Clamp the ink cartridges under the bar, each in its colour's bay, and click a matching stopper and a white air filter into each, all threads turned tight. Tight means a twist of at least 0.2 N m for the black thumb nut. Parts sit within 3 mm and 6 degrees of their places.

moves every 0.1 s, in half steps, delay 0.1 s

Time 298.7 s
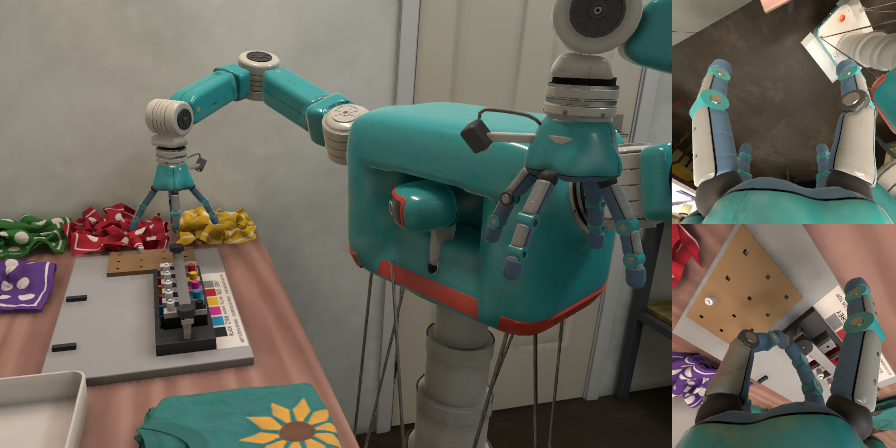C517 R423592535499600503532503405006t500491622i579500620m500511622r421500620e458521596 L556547381501600500437501577126t500573623i573500623m500427623r427500623e622514366

R549508420
R537528441
R523540467r501500500
R509536487
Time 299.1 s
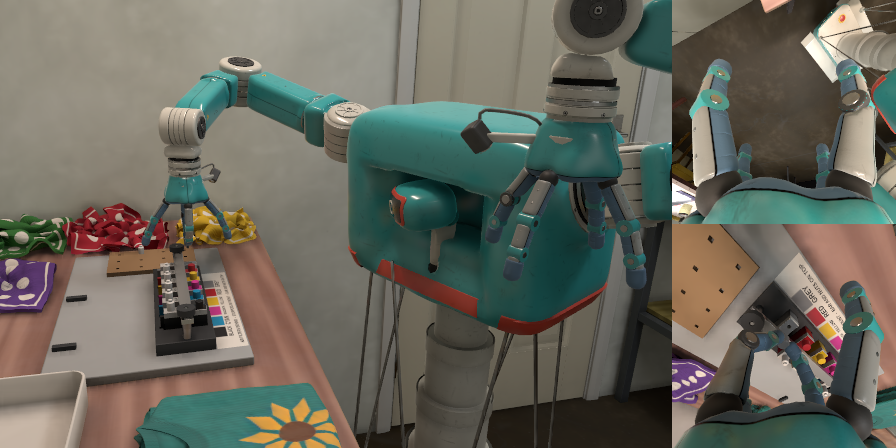C517 R432595519499600503532503405006t500491622i576500621m500511622r423500621e448524587 L556547381501600500437501577126t500573623i573500623m500427623r427500623e622514366

R504522498
hold
hold
hold
R502502501
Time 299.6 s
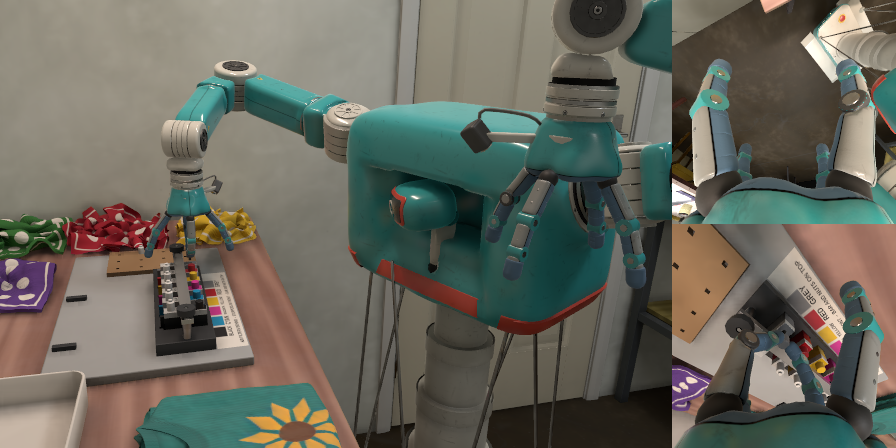C517 R433599518499600503532503405006t500491622i575500621m500511622r424500621e446526585 L556547381501600500437501577126t500573623i573500623m500427623r427500623e622514366

R500508503499500502500
R502512501
R502510501
R502506501
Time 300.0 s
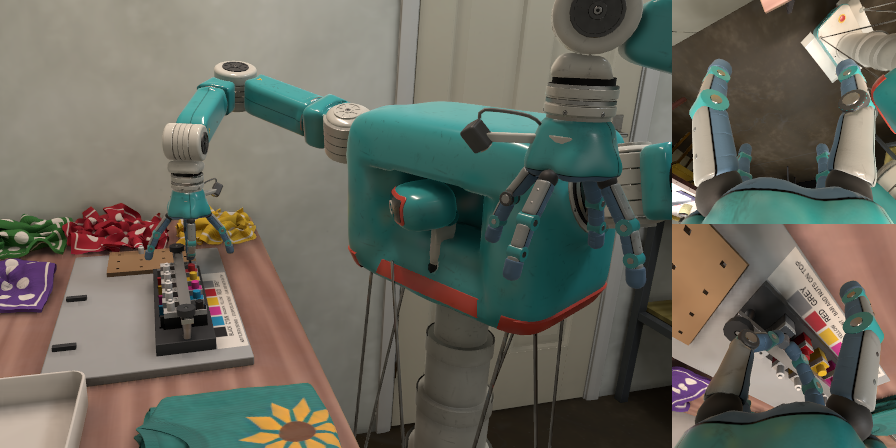C517 R433601518499600502532502405006t500491622i575500621m500511622r424500621e446527585 L556547381501600500437501577126t500573623i573500623m500427623r427500623e622514366

hold
hold
hold
Rt500510494m500484491
